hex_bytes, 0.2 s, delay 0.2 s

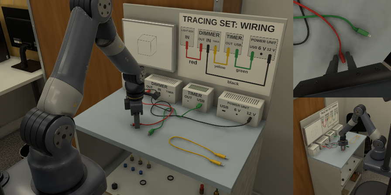R -60 651 970, 0 100 0, 11 0 -99, 26. Base. Camera 663, -1 48 88, 100 3 0

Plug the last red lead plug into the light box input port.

800800800800800800FFF800800800
